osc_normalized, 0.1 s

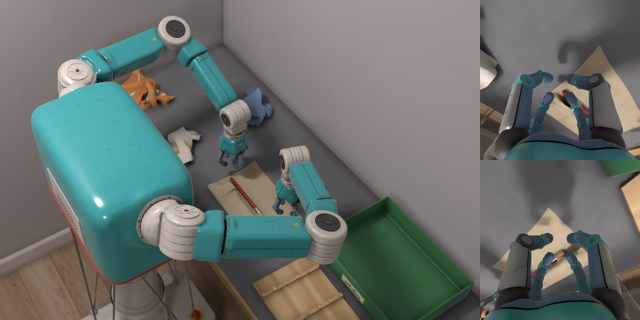R 439 -167 75, 0 2 -100, -100 -1 0, 33, tips 0 -23 124, 23 0 123, 0 23 123, -23 0 123. L 411 86 54, 0 7 -100, 100 0 0, 32, tips 0 23 123, 23 0 123, 0 -23 123, -23 0 123. Base. Camera -270 -937 1484, 37 53 -76, 83 -55 2

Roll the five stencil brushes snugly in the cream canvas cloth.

[0.000, 0.000, 0.000, 0.000, 0.000, 0.000, 0.48, 0.000, 0.000, 0.000, 0.000, 0.000, 0.000, 0.000, 0.000, 0.000, 0.000, 0.000, 0.000, -0.032, 0.013, -0.020, 0.016, 0.002, 0.001, 0.49, 0.000, 0.000, 0.000, 0.000, 0.000, 0.000, 0.000, 0.000, 0.000, 0.000, 0.000, 0.000, 0.000, 0.000, 0.000]
